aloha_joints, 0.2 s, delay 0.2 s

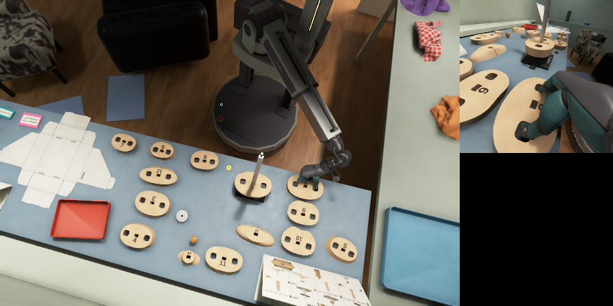R joints -62 73 202 -46 -86 154, 493 507 762, 48 15 -86, 31 -95 1, 39, tips 16 4 122, 15 83 123, 6 33 80, -9 30 74, -17 31 64. Torso joints 627. Base. Camera 976 385 2178, -29 -18 -94, -52 85 0
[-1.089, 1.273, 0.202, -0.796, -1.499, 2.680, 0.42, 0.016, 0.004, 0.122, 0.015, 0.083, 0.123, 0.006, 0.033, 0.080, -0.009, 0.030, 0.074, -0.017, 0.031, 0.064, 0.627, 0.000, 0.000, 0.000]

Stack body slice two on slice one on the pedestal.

[-1.089, 1.312, 0.194, -0.797, -1.524, 2.656, 0.26, 0.017, 0.038, 0.117, 0.019, 0.049, 0.118, 0.007, 0.032, 0.074, -0.008, 0.028, 0.068, -0.016, 0.030, 0.059, 0.627, 0.000, 0.000, 0.000]
